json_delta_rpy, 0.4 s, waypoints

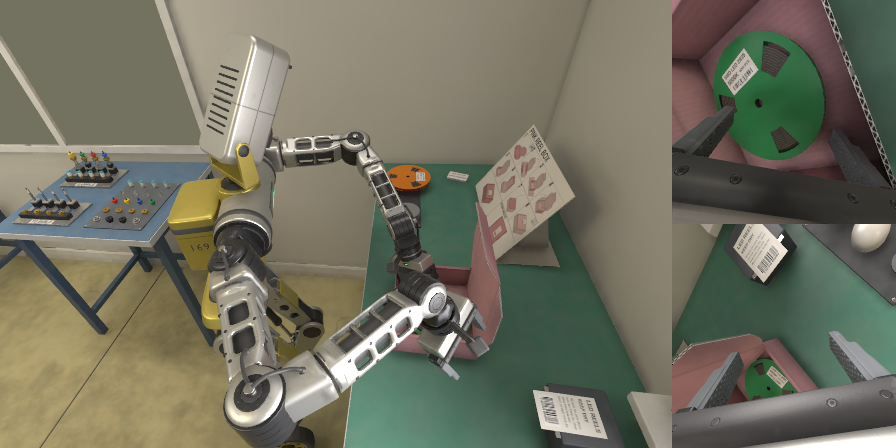R 476 -383 205, 48 -1 -88, -67 -65 -36, 100. L 479 -117 48, 25 -37 -90, -50 75 -44, 110. Base. Camera 241 -737 858, 2 76 -64, 99 -10 -8

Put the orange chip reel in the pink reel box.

{"right": {"position": {"x": 0.0, "y": -0.1, "z": 0.1}}, "left": {"position": {"x": -3.5, "y": 10.5, "z": 76.5}, "rotation": {"roll": -2.4, "pitch": -1.1, "yaw": 0.6}}}
